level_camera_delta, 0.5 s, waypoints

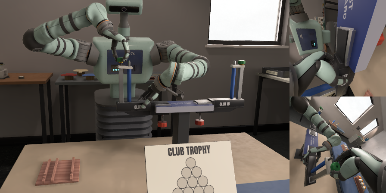R -91 93 1068, 8 100 -3, 84 -8 -54, 23, tips 12 22 104, 17 58 105, 3 58 105. L -9 277 1086, -65 75 -12, 18 0 -98, 34, tips 13 -13 105, 18 -59 105, 5 -59 106. Base. Camera 498, 0 22 98, 100 -2 0

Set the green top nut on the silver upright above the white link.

R501510500500500500486t502510498i500493499m500497499 L501499500500499499486t502465489i499523492m499511496 B500500500
